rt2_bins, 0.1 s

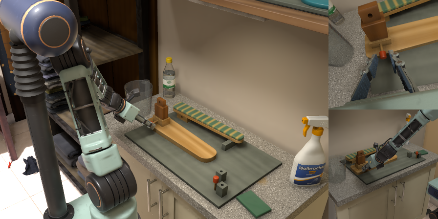R 421 361 59, 70 0 -71, 1 -100 0, 34. Base. Camera -314 -647 865, 54 66 -51, 77 -64 -1

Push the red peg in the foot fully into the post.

0 124 128 132 126 130 130 118 128 128 128
